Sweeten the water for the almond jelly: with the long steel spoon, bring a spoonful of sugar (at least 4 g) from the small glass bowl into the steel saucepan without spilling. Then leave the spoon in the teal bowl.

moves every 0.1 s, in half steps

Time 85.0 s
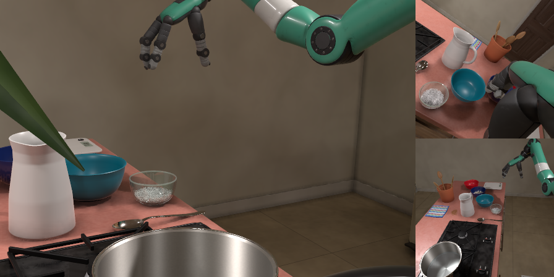C514 R482534586500600500412500452119t521486652i530630654m506630655

hold
Ri499500500m500498500
Ri497500500m500476498
Ri494500500m501446482
Ri493500499m502434454
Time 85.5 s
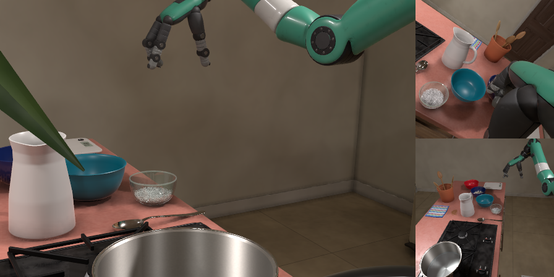C514 R482534586500600500412500452102t521486652i525629653m506588644

Rm502452449
Rm502479463
Rm501495485
Rm500498492
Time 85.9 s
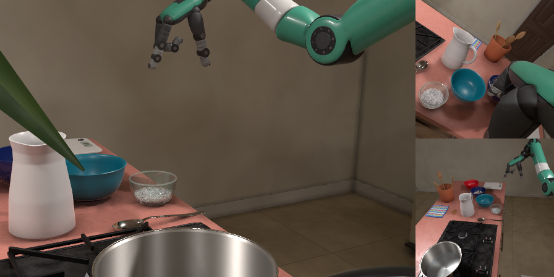C514 R482534586500600500412500452083t521486652i522625654m508555598

Ri499499500m500500494
R500504492500504500500t500506501i499494500m500500496
R499512482500510500500t500511501i500489500
R498524465498520501500t500513501i500492499
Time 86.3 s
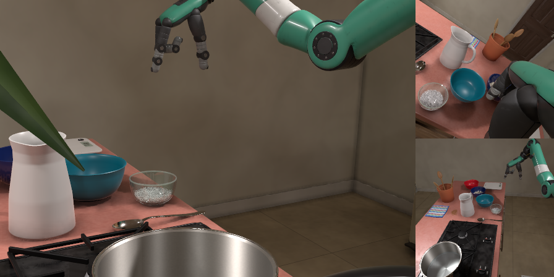C514 R482536584500600500410500457069t522495653i521614656m508554593

R497532449496528501500t500513500
R499538440496532501500t500512500i500494499
R498540438498534501500t500511499i500489495
R497542436498534501500t501511495i501488491
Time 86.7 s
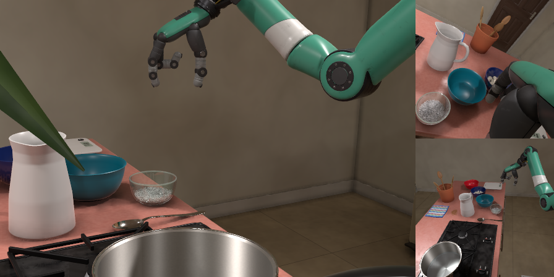C514 R482544570499600498402498481048t522510653i522603652m508554593

R497542436496534501500t501512487i502488484
R498542438496534501500t502511483i503489485
R495542437496534501500t501507486i502490490
R495542437498534501500t501509492i502490497
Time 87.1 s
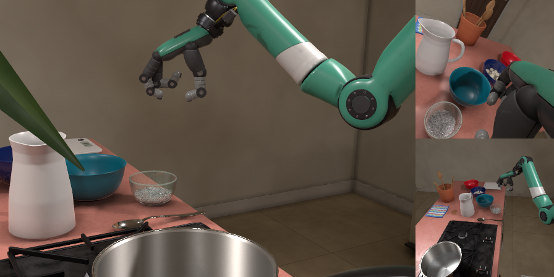C514 R481553556497600495400497507028t524523635i525589635m508554593

R497542436498534501500t501511497i501494500
R497540436496534501500t500510499i500495500
R497540436496534501500i500497500
R497542436498534501500t500501500
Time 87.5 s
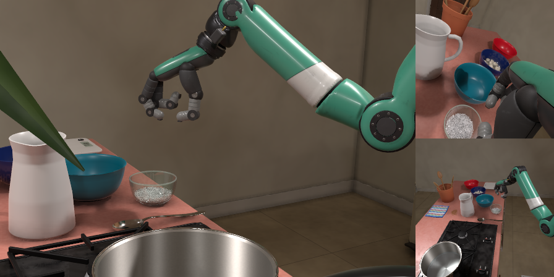C514 R480562542495600494406498534013t524534634i526582635m508554593

R497542436498534501500
R497540436498536501500t500501500
R497540436498536501500t500501499i500496499m500500499
R497542436496534501500i500499500m501500500
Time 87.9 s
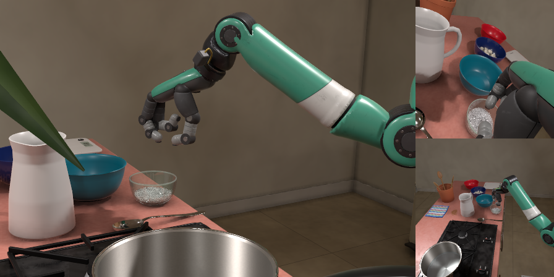C514 R479571528493600493419498558012t524535633i526580635m508554593

R498542438496534501500t500502499i500497499m500500499
R498542438498534501500t500501500i500502500m500500501
R496540439498532501500
R498534446498528501500
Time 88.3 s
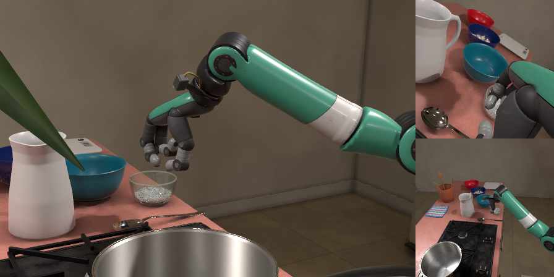C514 R479581515490599493436499577011t524536633i526581635m509554593

R499524463498520501500
R500514479498512501500
R500504492
hold
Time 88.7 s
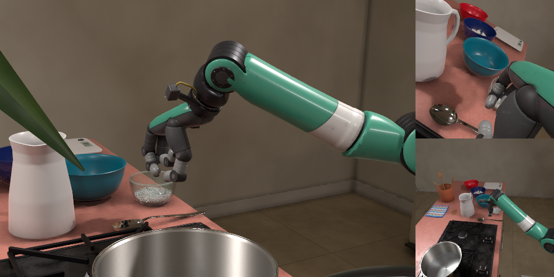C514 R479583511489599493442499581011t524536633i526581635m509554593

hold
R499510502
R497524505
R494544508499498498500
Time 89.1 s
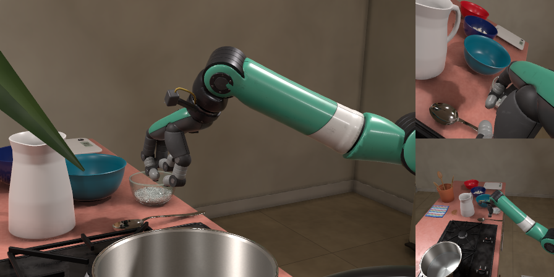C514 R478587511490599493442500581011t524536633i526581635m509554593

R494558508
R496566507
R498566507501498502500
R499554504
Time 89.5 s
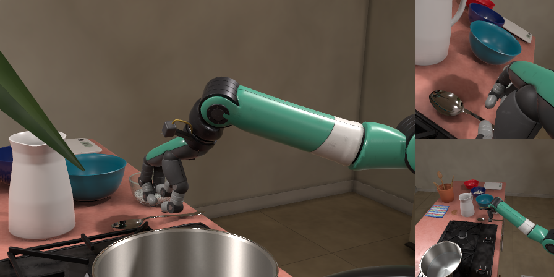C514 R477601513491599493440500580011t524536633i526581635m509554593

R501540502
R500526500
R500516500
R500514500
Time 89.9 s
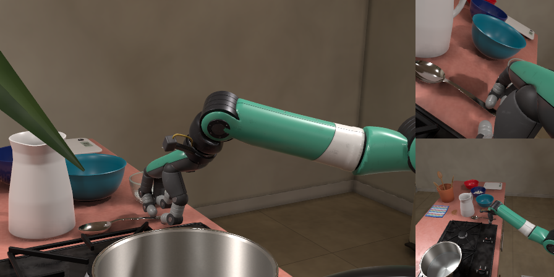C514 R477606513490599493440500580011t524536633i526581634m509554593

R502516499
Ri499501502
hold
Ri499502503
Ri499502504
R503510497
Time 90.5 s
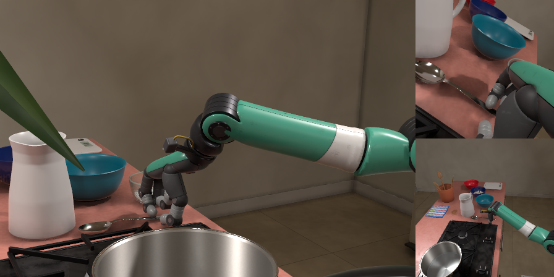C514 R477606513489599493441499580011t524536633i526580633m509554593

R503498497i499503504
R501482496i499503504
R488456495i499503503
R470440492499502498500i500500499
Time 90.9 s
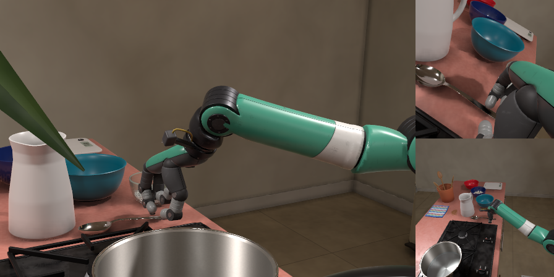C514 R476601512490599493440499580012t524536633i525583638m509554593

R443464484499506498500i500499498
R423498479500506500500
R443530484500504500500i500499499
R477546492
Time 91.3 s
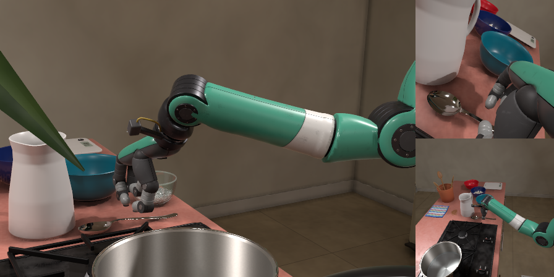C514 R463600509491599493444500583012t524536633i526582636m509554593

R496542499
R498528501
R500518500
R502514499
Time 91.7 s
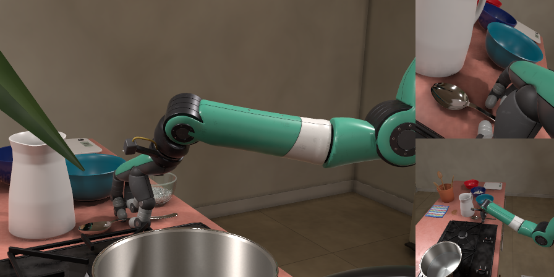C514 R462607509490599493444500583012t524536633i526581635m509554593

R500508500
hold
hold
hold
R502496501t500499501
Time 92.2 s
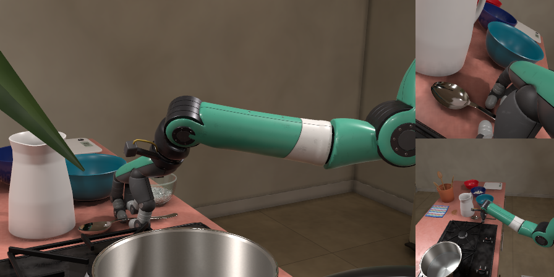C514 R462607509490599493444500583011t524536633i526581635m509554593

R501488502
R501488502
R500494500
hold
hold
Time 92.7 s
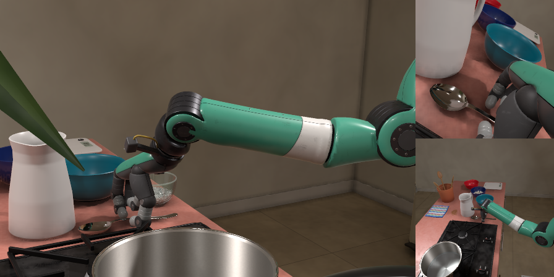C514 R463606509490599493444500583012t524535634i526581635m509554593

Rt500505500i501495500
hold
Ri501495500
Ri500495500
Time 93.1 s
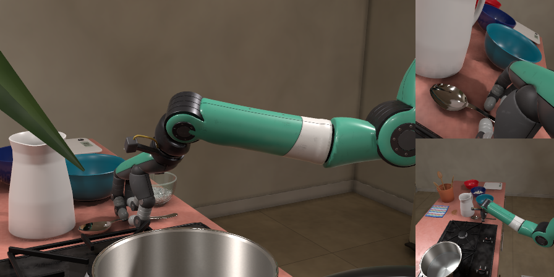C514 R463606509490599493444500583005t524540634i527576635m509554593

Ri500495500
Rt500502500i500495500
Rt500504500i501495500
Rt500505500i501495500
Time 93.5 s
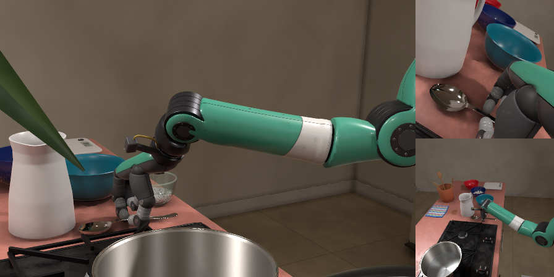C514 R463606509490599493444500583000t524542634i527570636m509554593

Rt500505500i501495500
Rt500500499i500499499
Rt501505496i501495496m500500498
Rt502512493i502489493m500499496
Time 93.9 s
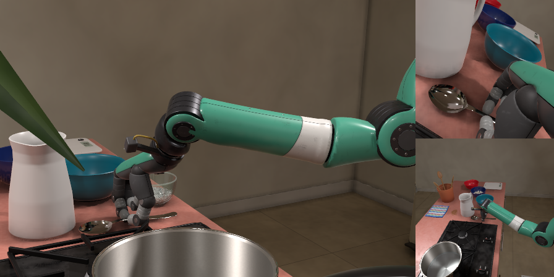C514 R463606509490599493444500583000t524545632i528567634m509554592

Rt502516492i503486492
Rt502514493m500500496
R500502500t502511495i502490495m500500496
R500498500t501508497i501492497m500500496
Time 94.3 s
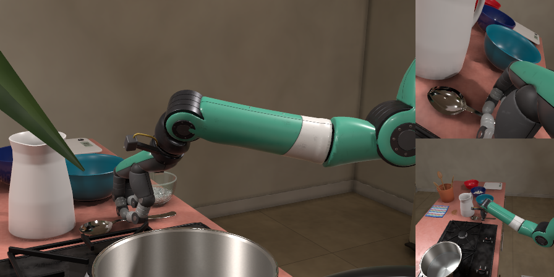C514 R462605509490599493444500583000t524547632i528565634m509554587

R500486500502498499500t501506498i501495498m500500496
R498472501503496497500t501503499i501498499
R495454504507494494500t500501500i500500499m500501499
R493434504510492491500m500500502
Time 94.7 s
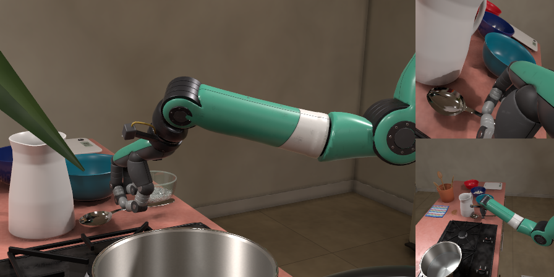C514 R462597510493600497441499581000t524547632i528565634m509554584

R495424512515490487500m500500503
R497422526518486484500i500499500
R508432546519484480500m500500502
R518450568521484479500t501501499
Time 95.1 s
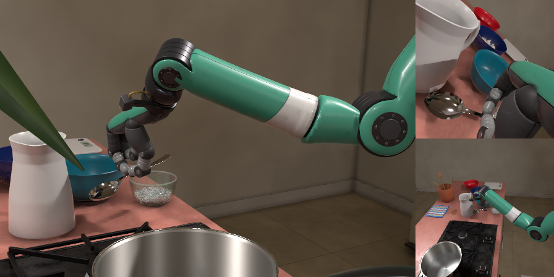C514 R463582518505599510432496573000t524547633i528566635m509554587

R526464578521484479500t501502499i500497499
R527470582523482479500
R525470582523482480500
R526472580523484480500t501503499
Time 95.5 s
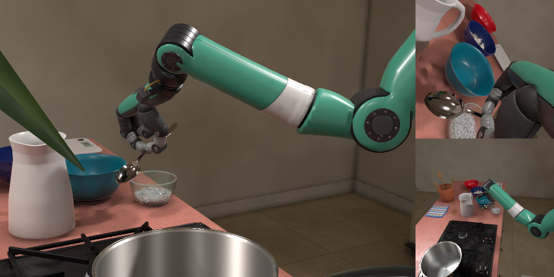C514 R470575537518594528422496563000t524546633i528565635m509554588

R525474576523484480500
R523476577523482480500
R522478573521484481500
R522480565520486482500
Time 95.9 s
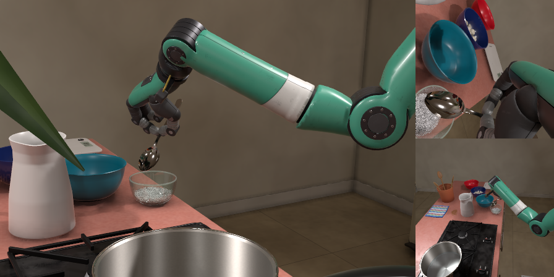C514 R475570554526585546415498552000t524547633i528565635m509554588

R518484551516488485500
R512488534512490490500
R506494519507494494500
R502498508
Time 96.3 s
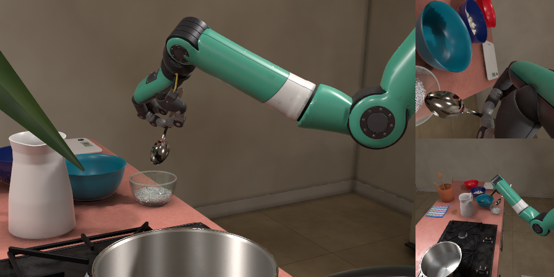C514 R478567561529579554411501546000t524547633i528565635m509554588

hold
hold
hold
R499506496510504497500
R498514492519508494500
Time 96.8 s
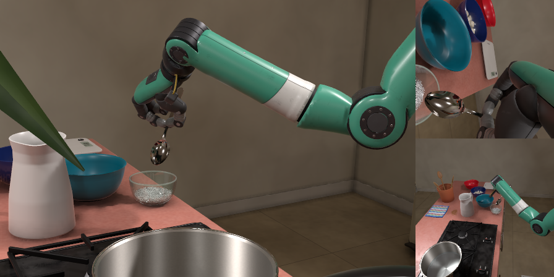C514 R478568561530577556412500548000t524547633i528565635m509554588

R497522489524510491500
R496526487528512488500
R494530487526510490500
R495534489522506491500
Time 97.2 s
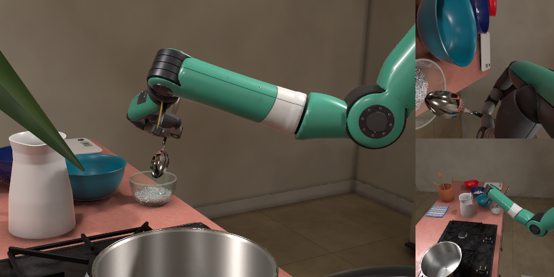C514 R477573559541563566416497554000t524547633i528565635m509554588

R498532494513504496500
R499530498506502498500
R500530500498500501500
R500528500492498502500
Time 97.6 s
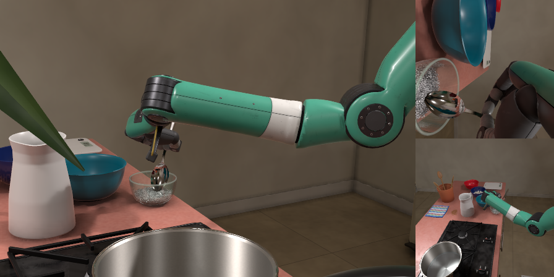C514 R477580559544558569417496556000t524547633i528565635m509554588

R500522500483498507500
R500520500476500511500
R501518502471500515500
R502518501467500516500
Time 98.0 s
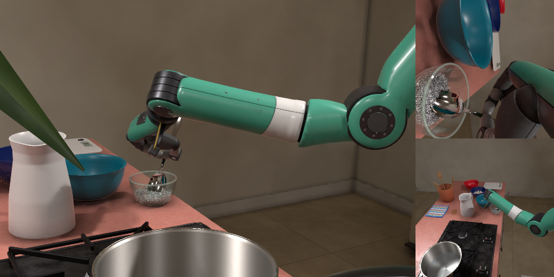C514 R477585558538571559417499556000t524547633i528565635m509554588

R503520503467500514500
R501520504467500514500
R501518504467500514500
R501514502469500514500
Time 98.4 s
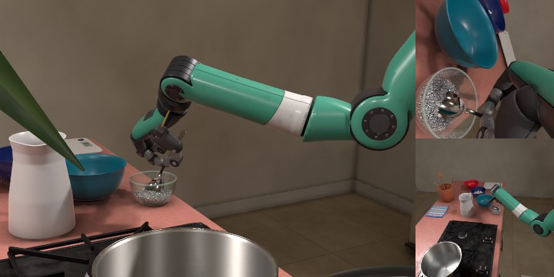C514 R477590558530588538417504556000t524547633i528565635m509554588

R501512502469500516500
R503508503467500516500
R504504505467500514500
R502502506467500514500
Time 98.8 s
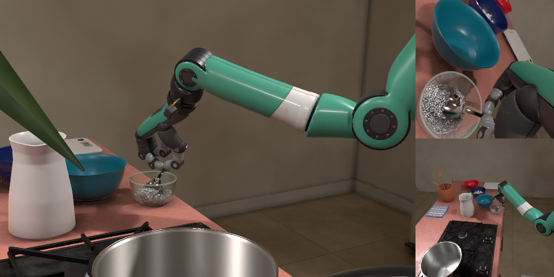C514 R477593558519597516416508554000t524546633i528565635m509554588

R502500508467500514500
R504500507469502514500
R502496508473502514500
R502494508474500512500
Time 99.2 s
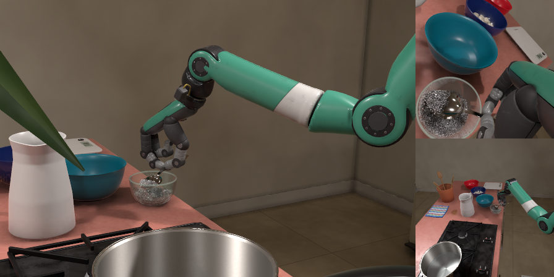C514 R477593558509599493415511552000t524546633i528565635m509554588

R505490509478500511500
R505488509481500508500
R505488509483500507500
R502488508487500506500
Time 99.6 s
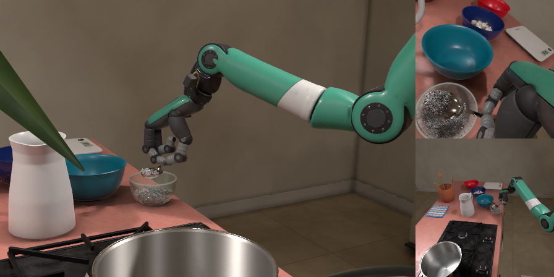C514 R477590559502598478414513550000t524546633i528565635m509554588

R504492505493500504500
hold
hold
hold
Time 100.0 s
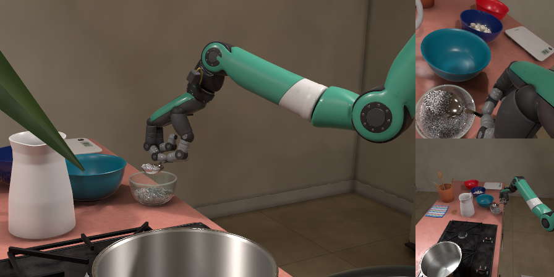C514 R478589560500597475414513550000t524546633i528565635m509554588

hold
hold
hold
hold
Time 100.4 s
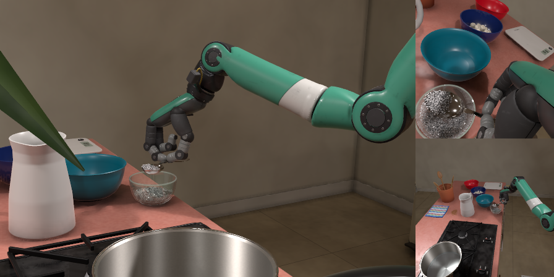C514 R478589560501597475414513550000t524546633i528565635m509554588

R501496489499498498500
R501490477498496499500
R501482460498494501500
R502476445498490501500
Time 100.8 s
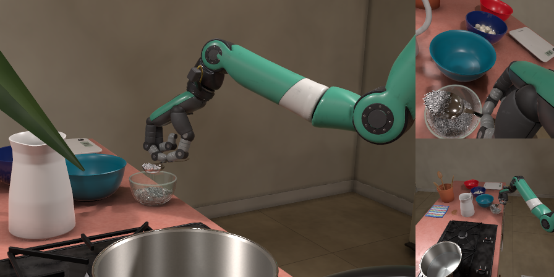C514 R478587555502597474413514547000t524546633i528565635m509554588

R503470428498488501500
R506466417498486501500
R506462410498484501500
R506460408498484499500
